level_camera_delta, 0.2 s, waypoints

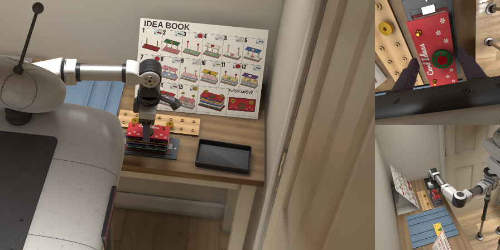R -25 1356 1387, 0 100 0, -8 0 -100, 70. Base. Camera 1434, 5 69 72, 100 -7 0

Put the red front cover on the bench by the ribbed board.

R501500500500500500481 B500500500
